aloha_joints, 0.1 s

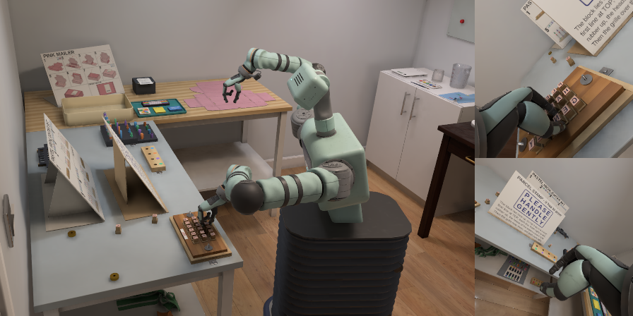R joints 91 132 -50 124 135 -81 48, 398 -400 303, 0 0 -100, 100 0 0, 10, tips 13 23 104, 13 55 105, 5 36 62. L joints 101 54 -91 128 85 -110 156, 488 114 42, 3 0 -100, -94 -33 -3, 3, tips 13 -29 105, 13 -51 105, 6 -38 56. Torso joints 142. Base. Camera 504 1485 970, -7 -89 -44, -100 5 5
[1.762, 0.947, -1.583, 2.234, 1.482, -1.927, 2.725, 0.04, 0.013, -0.029, 0.105, 0.013, -0.051, 0.105, 0.006, -0.038, 0.056, 1.586, 2.304, -0.875, 2.162, 2.356, -1.419, 0.838, 0.13, 0.013, 0.023, 0.104, 0.013, 0.055, 0.105, 0.005, 0.036, 0.062, 0.142, 0.000, 0.000, 0.000]

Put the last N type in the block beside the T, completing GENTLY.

[1.761, 0.947, -1.584, 2.234, 1.480, -1.927, 2.725, 0.00, 0.013, -0.030, 0.105, 0.013, -0.050, 0.105, 0.006, -0.038, 0.056, 1.586, 2.303, -0.875, 2.162, 2.356, -1.420, 0.838, 0.13, 0.013, 0.023, 0.104, 0.012, 0.055, 0.105, 0.005, 0.036, 0.062, 0.142, 0.000, 0.000, 0.000]
